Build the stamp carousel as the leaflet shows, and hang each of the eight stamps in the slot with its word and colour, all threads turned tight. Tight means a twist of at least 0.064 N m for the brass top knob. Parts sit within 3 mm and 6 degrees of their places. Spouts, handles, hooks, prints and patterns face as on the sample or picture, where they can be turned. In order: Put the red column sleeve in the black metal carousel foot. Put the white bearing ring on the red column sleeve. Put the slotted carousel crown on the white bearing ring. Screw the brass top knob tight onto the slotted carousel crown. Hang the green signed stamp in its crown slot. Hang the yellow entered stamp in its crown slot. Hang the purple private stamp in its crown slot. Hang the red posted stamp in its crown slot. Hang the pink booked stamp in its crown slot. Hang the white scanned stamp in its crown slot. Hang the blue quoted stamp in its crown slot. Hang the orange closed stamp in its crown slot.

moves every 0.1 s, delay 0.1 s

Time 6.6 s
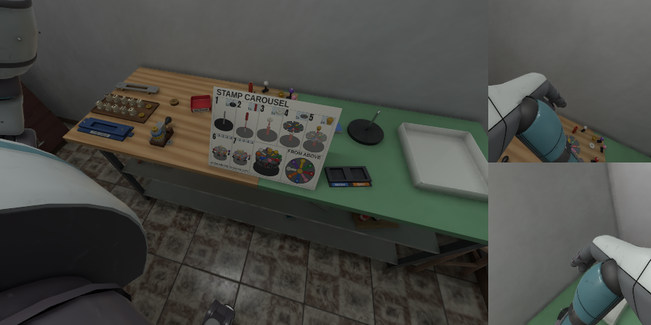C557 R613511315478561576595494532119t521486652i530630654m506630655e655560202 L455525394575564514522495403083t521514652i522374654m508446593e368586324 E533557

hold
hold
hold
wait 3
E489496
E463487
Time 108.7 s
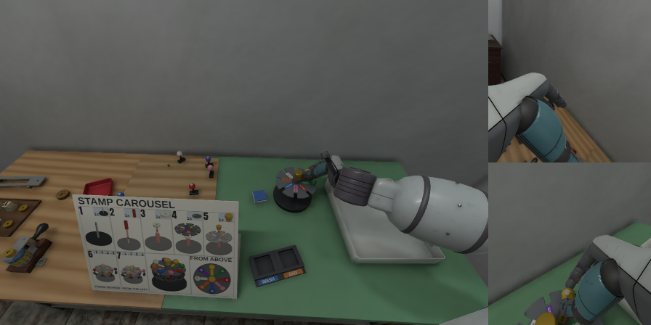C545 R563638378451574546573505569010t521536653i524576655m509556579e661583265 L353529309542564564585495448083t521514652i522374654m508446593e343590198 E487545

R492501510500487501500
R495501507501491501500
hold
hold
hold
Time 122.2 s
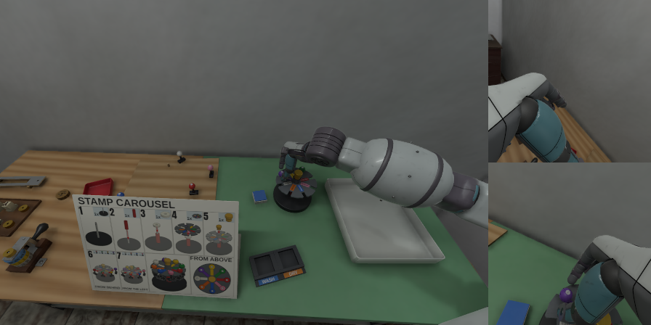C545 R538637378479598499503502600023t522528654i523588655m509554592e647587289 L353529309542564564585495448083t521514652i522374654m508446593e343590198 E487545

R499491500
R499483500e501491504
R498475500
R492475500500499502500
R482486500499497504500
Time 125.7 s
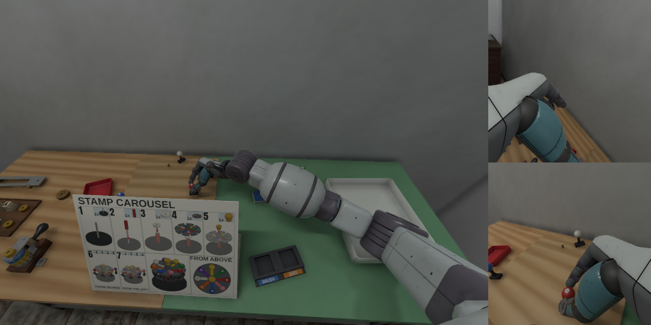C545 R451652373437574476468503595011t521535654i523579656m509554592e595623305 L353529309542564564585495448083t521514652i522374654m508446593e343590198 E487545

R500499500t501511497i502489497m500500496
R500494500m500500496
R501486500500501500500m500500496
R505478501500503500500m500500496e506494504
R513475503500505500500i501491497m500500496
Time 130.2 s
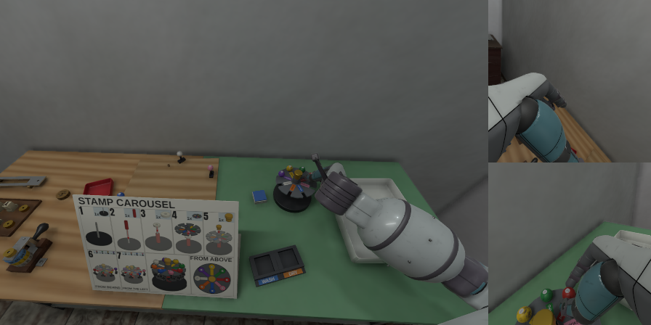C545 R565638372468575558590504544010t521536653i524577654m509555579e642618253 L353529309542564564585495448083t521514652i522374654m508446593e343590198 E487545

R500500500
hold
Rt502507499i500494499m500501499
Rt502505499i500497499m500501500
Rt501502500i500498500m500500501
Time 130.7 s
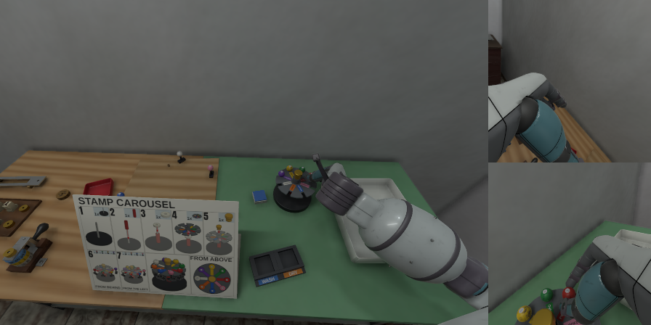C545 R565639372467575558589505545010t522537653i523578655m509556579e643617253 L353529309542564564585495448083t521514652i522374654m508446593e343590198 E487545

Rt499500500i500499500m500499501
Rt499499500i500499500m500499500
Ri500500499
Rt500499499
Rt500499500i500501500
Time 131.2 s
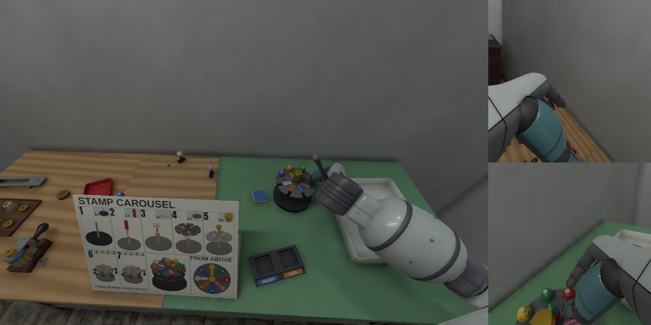C545 R565639372467575558589505545012t521535653i523579655m509555579e643617253 L353529309542564564585495448083t521514652i522374654m508446593e343590198 E487545

Rt500495500i500505500m500500501
Rt500493500i499509500m500499506
Rt500495500i499507500m500500507
Rm500500508
Rm500500507
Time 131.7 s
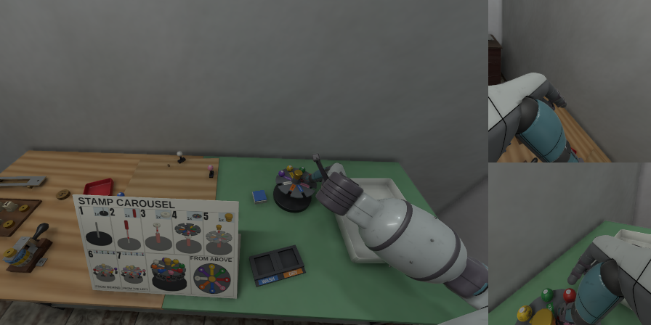C545 R565639372467575558589505545022t521528653i522587655m509554586e643617253 L353529309542564564585495448083t521514652i522374654m508446593e343590198 E487545

Rm500500503
Rm500500503
hold
R500497500
R500491500m500500501
R500481500
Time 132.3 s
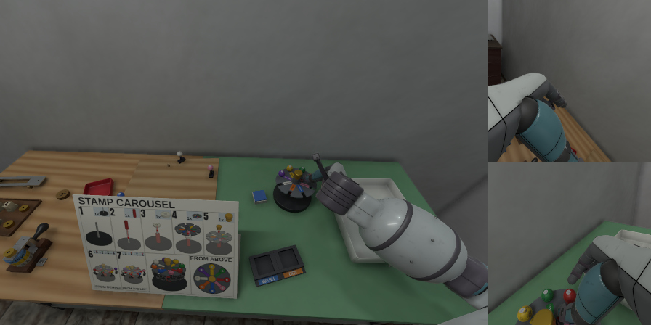C545 R565638372467575558589505545023t521528653i522588655m509554592e643617253 L353529309542564564585495448083t521514652i522374654m508446593e343590198 E487545

R500470501e503492512
R499467504500499500500e505490516
R496470507500496500500
R488483509500494500500
R475495510501492500500
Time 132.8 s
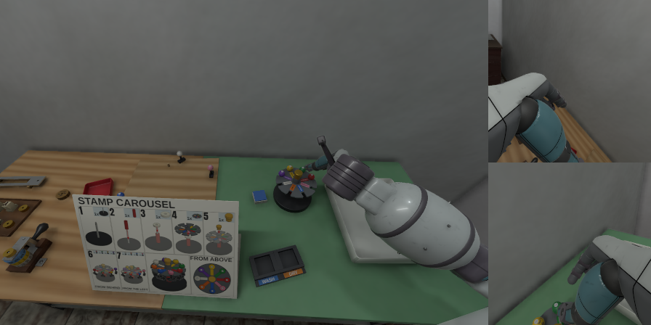C545 R564623374465575557588505548023t521528653i522588655m509554593e644614259 L354529309542564564585495448083t521514652i522374654m508446593e343590198 E487545

R463506510500491500500e481513518
R455509511500490500500e476516521
R451509512501489500500e473517522
R449511511500489500500e472517521
R449510511500489500500e471516521
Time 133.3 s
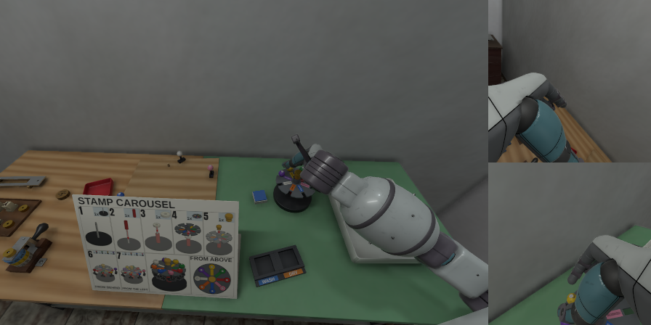C545 R542626379456575550578504562023t521528653i522588655m509554593e635620269 L354529309542564564586495448083t521514652i522374654m508446593e343590198 E487545

R450509511501489500500e472514519
R450511511501489501500e472513518
R450510512500489501500e472511519
R450510512500488500500e471510519
R450510511500488500500e471508518
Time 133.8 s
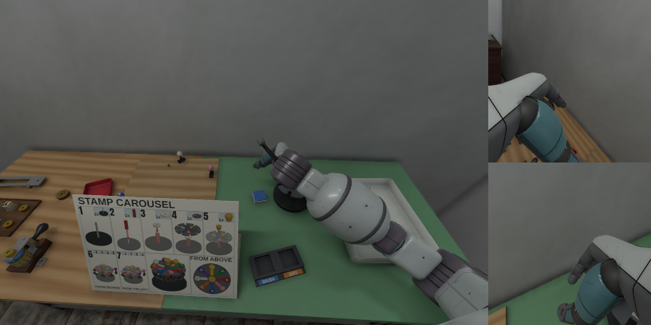C545 R515631385448575541564503577023t521528653i522588655m509554593e619627280 L354529309542564564586495448083t521514652i522374654m508446593e343590198 E487545

R450511511500489501500e471507518
R450510512501489501500e471506518
R450511511500489501500e470505518
R450510511500489501500e470503519
R454512511500490500500e472502516
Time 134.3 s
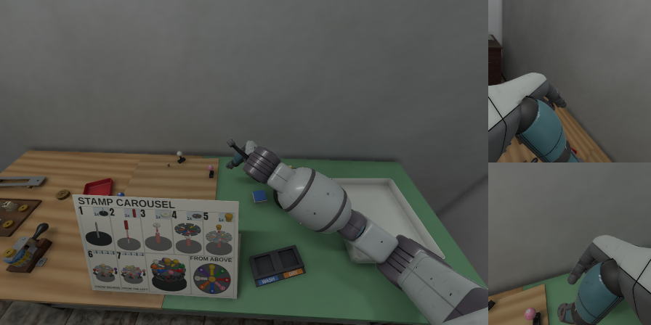C545 R488636391440575529547503588023t521528653i522588655m509554593e603631291 L354529309542564564586495448083t521514652i522374654m508446593e343590198 E487545

R461515510501491500500e475503512
R471515507501494501500e482503506
R484516504500497501500
R494510502
hold
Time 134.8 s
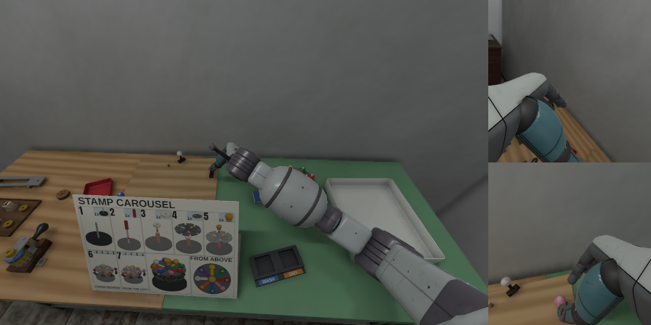C545 R472643395437575523537503593023t521528653i522588655m509554593e592632296 L353529309542564564586495448083t521514652i522374654m508446593e343590198 E487545

R501502500
hold
hold
R494507502500499500500t500503500i500497500
R488515504t500505500i500496500
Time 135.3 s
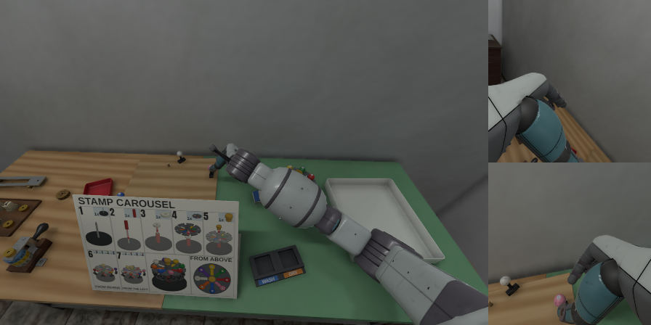C545 R472644395437574523537503593022t521528653i522588655m509554593e591632296 L353529309542564564585495448083t521514652i522374654m508446593e343590198 E487545

R485519505i500495500
R486518505t500504500i500495500
R491511503500500500500t500504500i500495500
Ri500495500
Rt500503500i501495500
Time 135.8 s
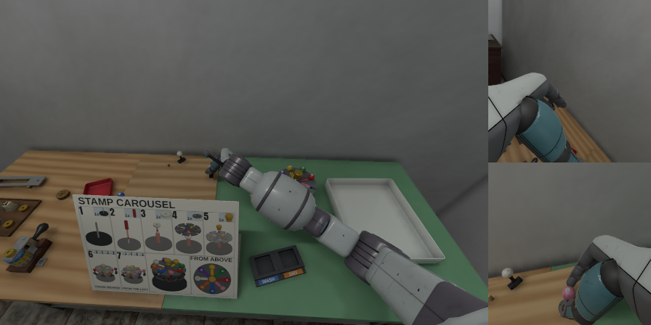C545 R466652397437574522536503593012t521535653i523580655m509554593e585635296 L354529309542564564585495448083t521514652i522374654m508446593e343590198 E487545

Rt500504500i500498500
Rt500503499i500497499
R500499500t501506498i501493498m500500497
R500494500t501509498i502489497m500499496
R501487500t501509498m500500496e503495506
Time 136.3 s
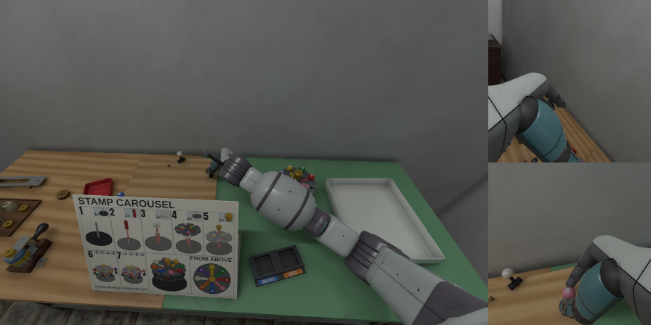C545 R466652397437574522536503593009t521537653i523578655m509554591e585635296 L353529309542564564585495448083t521514652i522374654m508446593e343590198 E487545

R505479500500501500500t501510498m500500496e505493508
R511475501m500500496e508492507
R524480501499503500500m500500496e517494500
R538488501500504500500m500500496e527494494
R548495501500505500500e535494489
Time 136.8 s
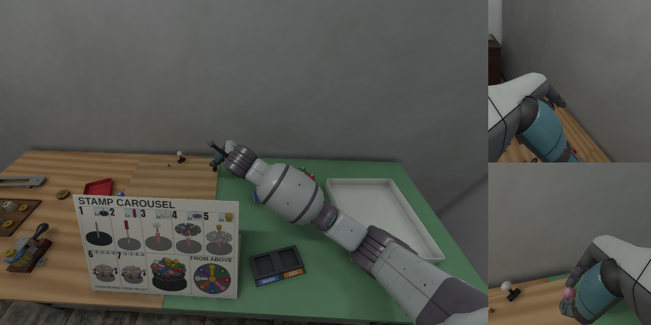C545 R473642397438574524539503592008t521537653i524577655m509554584e589632298 L353529309543564564585495448083t521514652i522374654m508446593e343590198 E487545

R552496502500505500500m500500496e537492487
R553495503500505500500e537491486
R553497503500505500500e537490485
R553497503500506500500m500502498e537488485
R553496502500506500500e536487484
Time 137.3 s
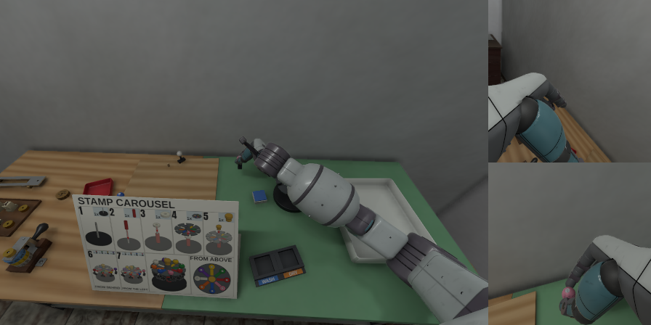C545 R500639399440574530548503588009t521537653i524577655m509554580e608628290 L353529309543564564585495448083t521514652i522374654m508446593e343590198 E487545

R553496502499506500500e535485484
R553497502499505500500e534484483
R553496503500505499500e534482483
R553497502500506499500e533482483
R553496502500506500500t503510497e533480482
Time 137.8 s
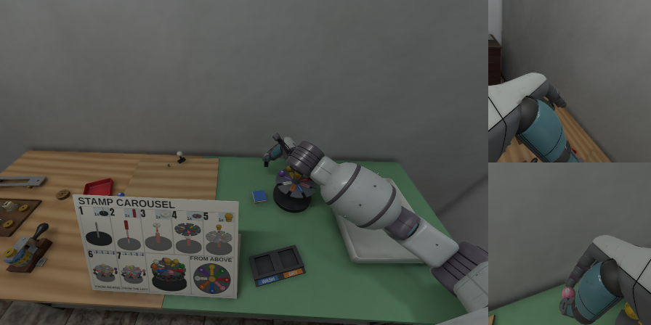C545 R529638400443574536556503583009t521537653i524577655m509556578e627620282 L353529309543564564585495448083t521514652i522374654m508446593e343590198 E487545

R552497500500506500500e532479481
R552497497500506500500e532477479
R552499493500506500500e533475476
R551499487500505500500
R549500480500506499500
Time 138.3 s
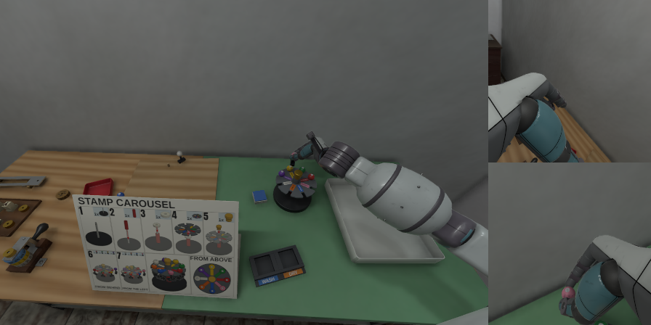C545 R557636398447574542565504576009t522537653i524578655m509556578e644608271 L353529309543564564585495448083t521514652i522374654m508446593e343590198 E487545

R543500472500506499500
R537500466500506500500e531464468
R528500464500505500500e530457474
R520500464500504500500e524460479
R513501462499504500500e518468479
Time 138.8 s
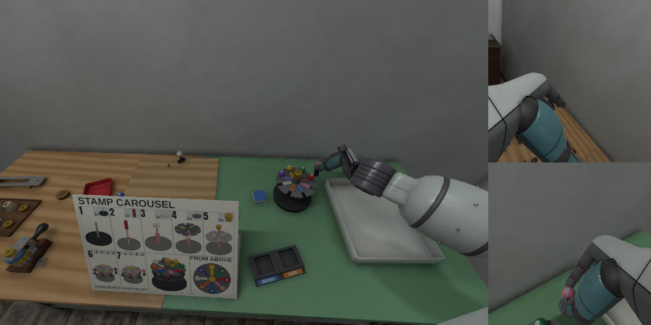C545 R577636382452574547572503569009t522537653i524578655m509556578e660590255 L353529309543564564585495448083t521514652i522374654m508446593e343590198 E487545

R506501456499505500500e513478476
R498500453500506499500e508491475
R487501457500505499500
R478500466500504500500
R479502479499503500500
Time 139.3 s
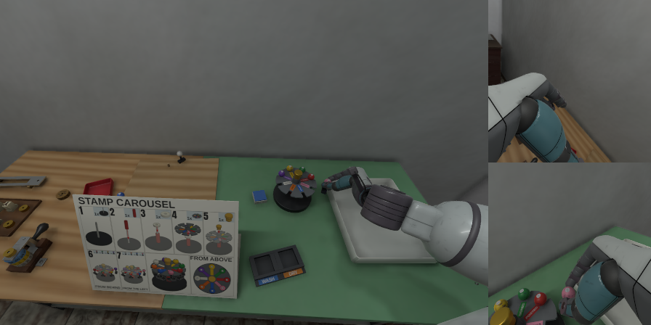C545 R576636361456574551578503563009t522537653i524578655m509556578e666582243 L353529309543564564585495448083t521514652i522374654m508446593e343590198 E487545

R484502490e492518502
R492500497e496507503
Re499501501
R500500500
hold
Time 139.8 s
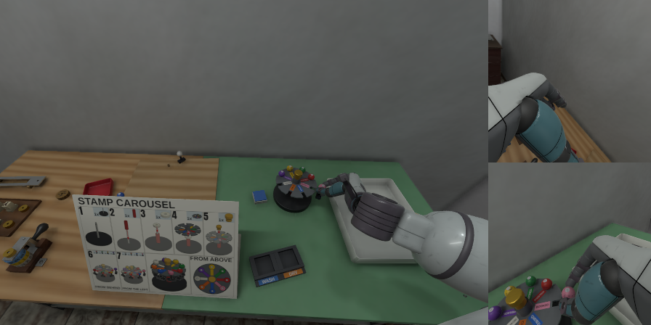C545 R571637357457574551579503561009t522537653i524578655m509556578e663589242 L353529309542564564585495448083t521514652i522374654m508446593e343590198 E487545

R499501500500501500500
R496501502500505500500
R490502503500507499500e483532509
R486502506500506499500e480533513
R485501508500502499500
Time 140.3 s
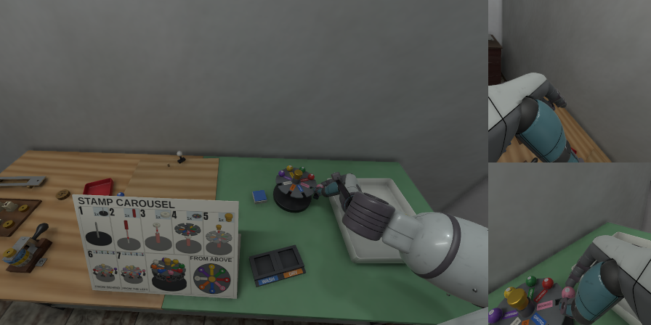C545 R568637357461575554583503556009t522537653i524578655m509556578e659596243 L354529309542564564586495448083t521514652i522374654m508446593e343590198 E487545

R490501510500496500500
R495503510500491500500
R502501511500485500500
R505501511500482500500t501509498i501490497e525451504
R505502508500486501500e519459504
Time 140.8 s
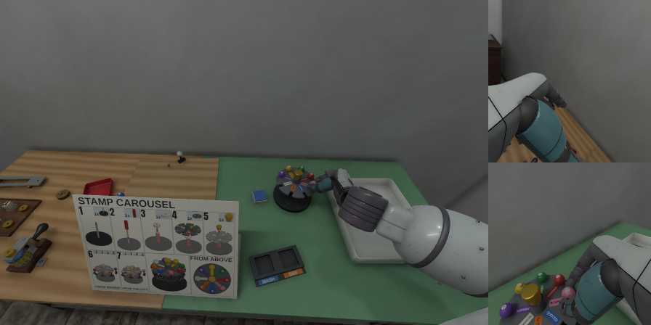C545 R565638363455575548574502567009t522537653i524577655m509556578e659597247 L353529309542564564585495448083t521514652i522374654m508446593e343590198 E487545

R503502504500492501500
R501502501
hold
hold
hold
R500500500500502500500
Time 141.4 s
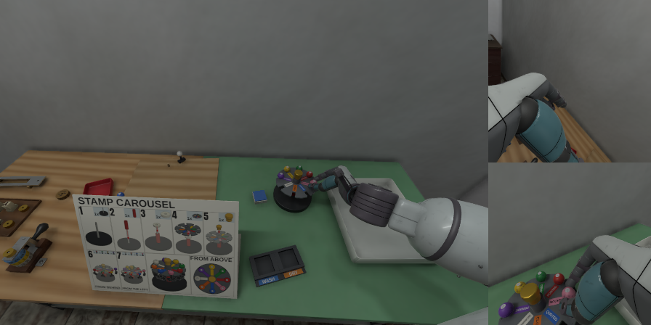C545 R566639364449575543567503574010t522537653i523577655m509556578e664586248 L354529309542564564585495448083t521514652i522374654m508446593e343590198 E487545

R500499499500504500500
R499499498500505500500
R499499499500504500500
R499499500500503500500
R500500500
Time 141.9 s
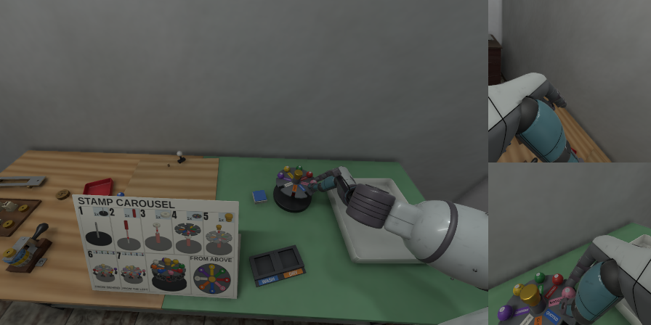C545 R565638364452575546571503570010t522537653i523577655m509556578e662590248 L354529309542564564585495448083t521514652i522374654m508446593e343590198 E487545

hold
hold
Rt501507498i501493498
Rt500502500i500497500
Rt500499500i500501500
hold
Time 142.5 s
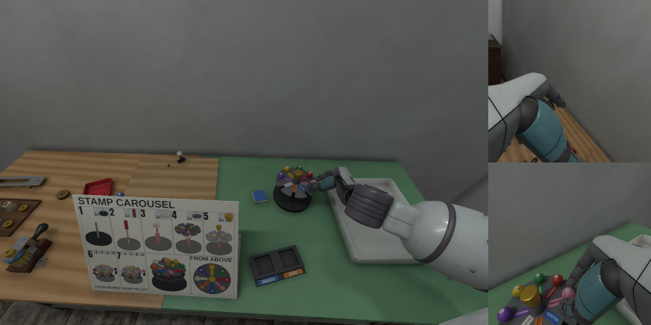C545 R565638364453575546572503569010t522536653i523578655m509556578e661591248 L354529309542564564585495448083t521514652i522374654m508446593e343590198 E487545

Rt500499500
Ri500501500
Rt500497500i499503500
Rt500493500i499508500m500499504
Rt500493500i499508500m500498508
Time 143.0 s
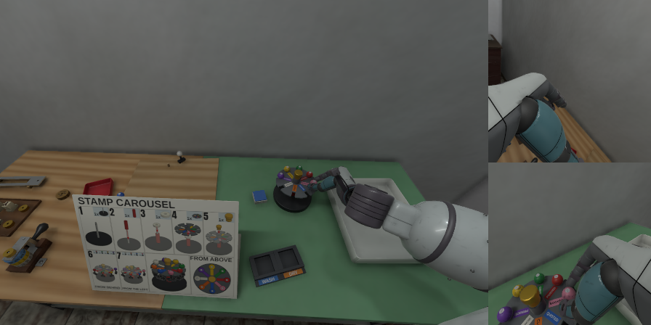C545 R565638364453575546572503569014t522534653i523580655m509556578e661591248 L353529309542564564585495448083t521514652i522374654m508446593e343590198 E487545

Rt500496500m500498509
Rm500500509
hold
hold
Rm499500502
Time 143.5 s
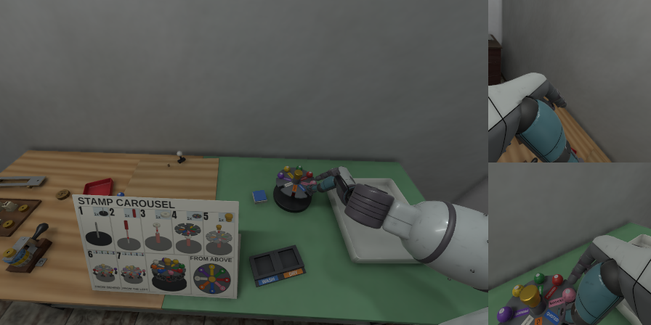C545 R565638364453575546572503569023t521528653i522588655m509554591e661591248 L353529309542564564585495448083t521514652i522374654m508446593e343590198 E487545

R500499500
R500493500
R500485500
R500473502e508479510
R500464505500499500500
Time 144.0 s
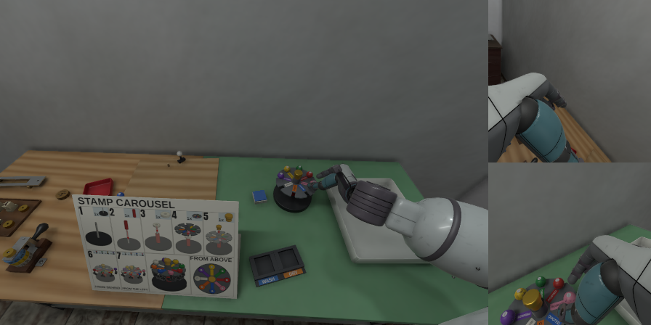C545 R566634364453575546572503569023t521528653i522588655m508554593e662589248 L354529309542564564585495448083t521514652i522374654m508446593e343590198 E487545

R498467510501498500500
R493479514501497501500
R481492516501497502500
R469500516501497502500
R459505516501496502500e469549522
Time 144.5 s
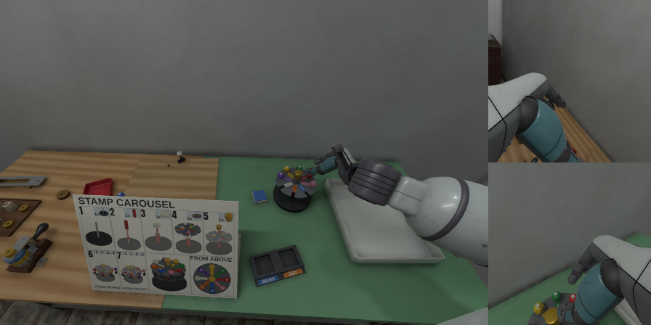C545 R560623370449573545569503572023t521528653i522588655m508554593e662586255 L353529309542564564585495448083t521514652i522374654m508446593e343590198 E487545

R452506518501496502500e463549527
R448506519502495502500e459547529
R447506520502495503500e457543528
R448506520501495503500e456538527
R448505519501495503500e456532526
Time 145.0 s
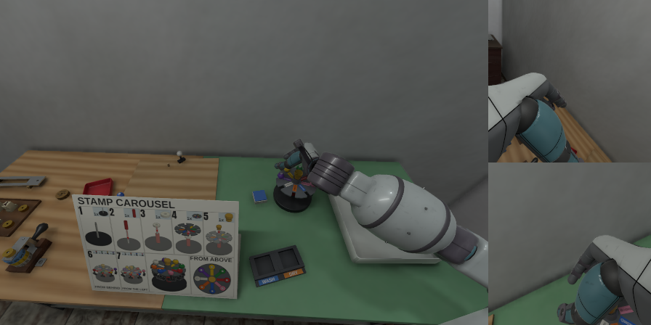C545 R534625380443570542563504578023t521528653i522588655m508554593e643611269 L354529309542564564586495448083t521514652i522374654m508446593e343590198 E487545

R449507519502495502500e457528524
R449507519502496502500e457524523
R449507519502496503500e457521523
R449507520501496503500e457518522
R449508520501495503500e457516521
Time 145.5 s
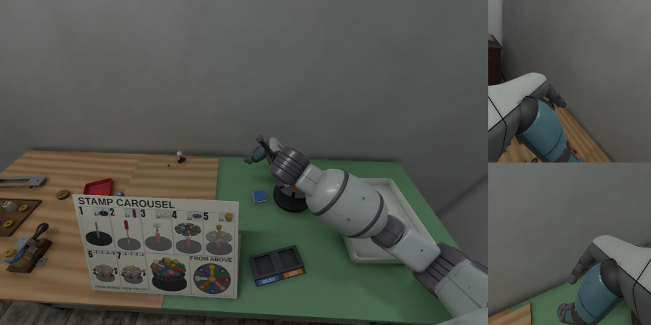C545 R506628390437567539556504583023t521528653i522588655m508554593e620625283 L353529309542564564586495448083t521514652i522374654m508446593e343590198 E487545

R449506520502495503500e458512520
R449508519502496503500e458510519
R449507519502496502500
R449506520501496502500
R450507520501495503500e458504517
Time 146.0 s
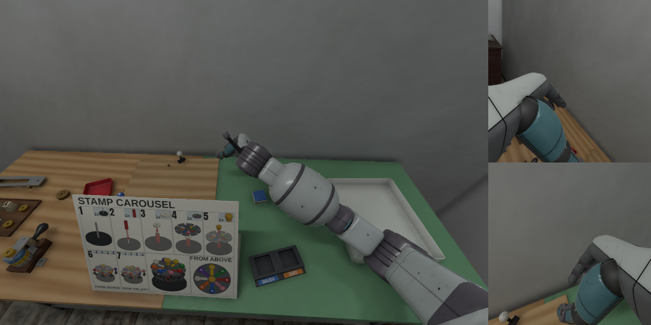C545 R478631400431564535548504588023t521528653i522588655m508554593e597631294 L354529309542564564586495448083t521514652i522374654m508446593e342590198 E487545

R449508520502495503500e460501517
R450508520502496503500e460500516
R450508520501496503500e458499515
R451510520501496503500e458497513
R456517517501496502500e463498509
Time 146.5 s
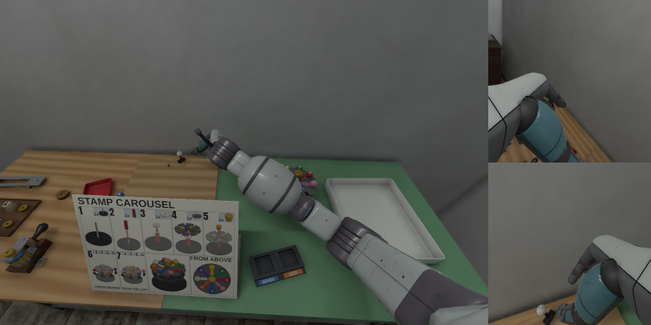C545 R450634411426560529540504592023t521528653i522588655m508554593e574631304 L354529309542564564586495448083t521514652i522374654m508446593e342590198 E487545

R464526514501497502500e469501503
R476528510501498502500e478503499
R487522506e487503497
R496513502
hold
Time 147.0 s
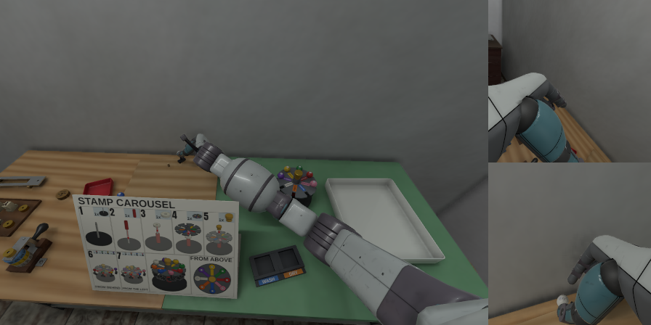C545 R435645416423558527535504594023t521528653i522588655m508554593e560631307 L353529309542564564586495448083t521514652i522374654m508446593e343590198 E487545

hold
hold
hold
hold
R493507503t500502500i500497500
R486513506t500504500i501494500
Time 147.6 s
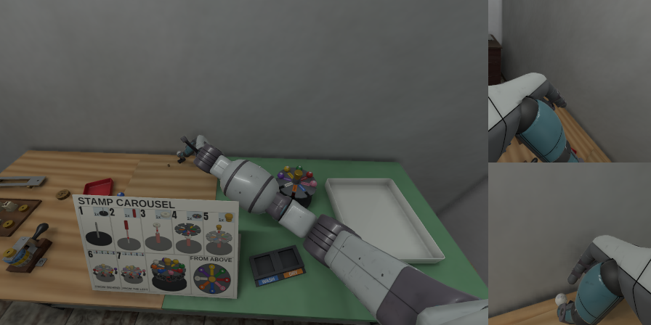C545 R435645416423558527536504593023t521528653i522588655m508554593e559631306 L353529309542564564585495448083t521514652i522374654m508446593e343590198 E487545

R482516507t500504500
R484514507t500504500i501494500
R490509504501500500500t500503500i500495500
Rt500503500i500495500
R501500500t500503500i500494500
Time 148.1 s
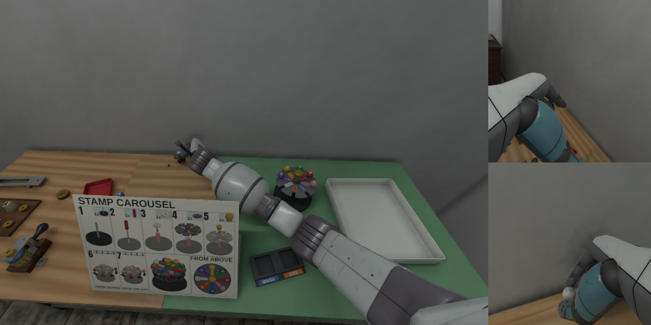C545 R428652419423557527535503594013t522533653i523580655m508554593e551631307 L354529309542564564585495448083t521514652i522374654m508446593e343590198 E487545

Rt500504500i501494500
Rt499500500i500498499
R499500500t500504499i501496498m500500499
R500495500t500508498i501492497m501499496
R500487500t501511497i502491497
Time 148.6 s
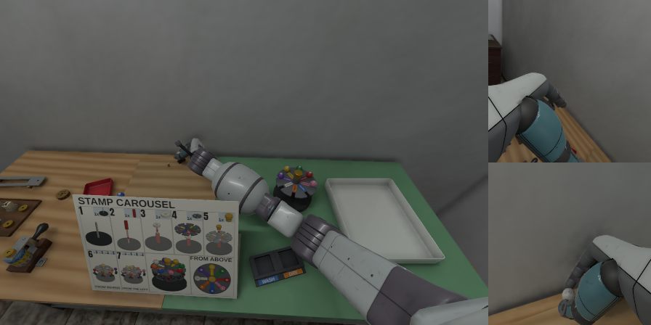C545 R428652419423557527535503594010t522534653i524576654m508554592e551631306 L353529309542564564585495448083t521514652i522374654m508446593e343590198 E487545

R502475500i501491498m500500496e507493508
R505466498m500500496e511492510
R517468494m500500496e519496505
R527477489499501500500t501509498m500500496e528502498
R539487485e538506491
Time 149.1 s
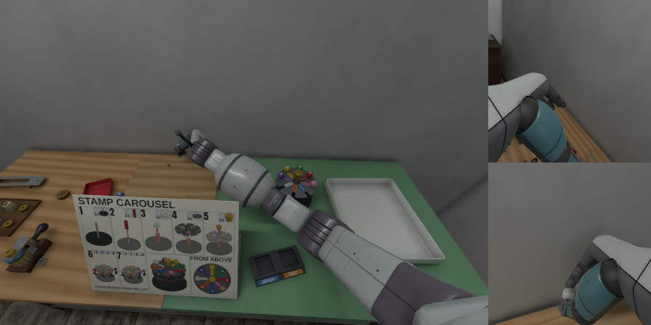C545 R433638417423557528536503593009t521536653i524576655m509554585e555629309 L353529309543564564585495448083t521514652i522374654m508446593e343590198 E487545

R546493482500501500500m500500496e544507486
R550496480500502500500e548507483
R549497480e547505482
R549498480500501500500m500501498e547503481
R549497481500501500500e547501480
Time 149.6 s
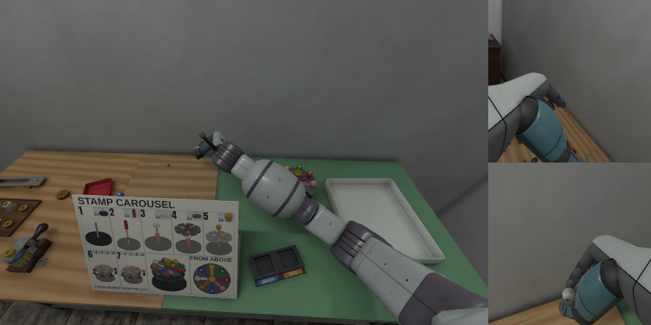C545 R457635408424557530539503592009t521536653i524576655m509554581e577633302 L353529309543564564585495448083t521514652i522374654m508446593e343590198 E487545

R550498481500502501500e547499479
R550497481e547496479
R550496481500501500500e547493478
R549497480499502500500e546491477
R549498479499502500500e546490475
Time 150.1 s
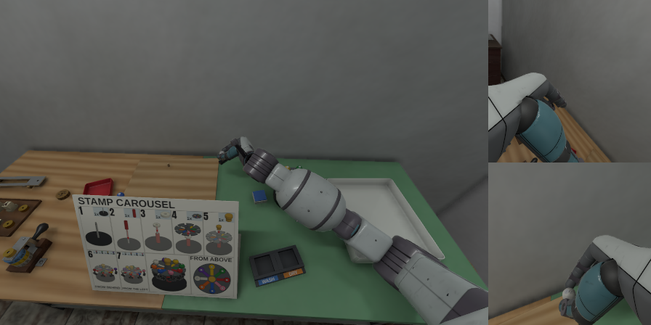C545 R483633398425557533542503591009t521536653i524576655m509555579e601632290 L353529309543564564585495448083t521514652i522374654m508446593e343590198 E487545

R549499478500503500500e544490473
R547500475500506500500e538493468
R543501470500510500500e530498463
R539503464500514500500e519506458
R535506460500517500500e510513455
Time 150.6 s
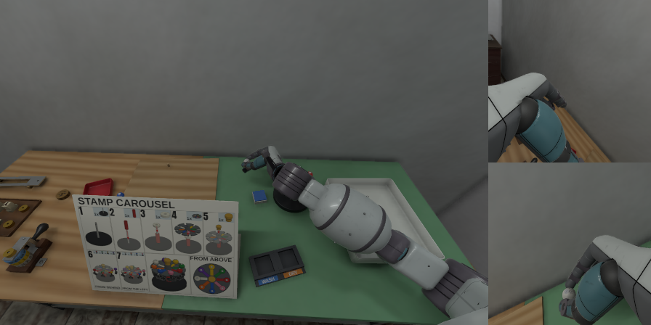C545 R507633384429557541552504585009t521536653i524576655m509555579e622628275 L353529309543564564585495448083t521514652i522374654m508446593e343590198 E487545

R533507459500519500500e503516454
R532507459500519500500e499517454
R529507461500518500500e496516457
R526507466500517500500e494513463
R519505476500513500500e494509474
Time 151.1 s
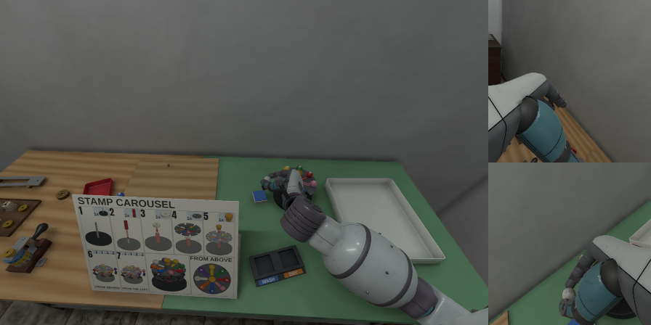C545 R525636364445557561576504565009t521536653i524576655m509555579e625634251 L354529309543564564585495448083t521514652i522374654m508446593e343590198 E487545

R511504485500508499500e495506484
R505502493500504499500
hold
hold
Rt502509498m500501499
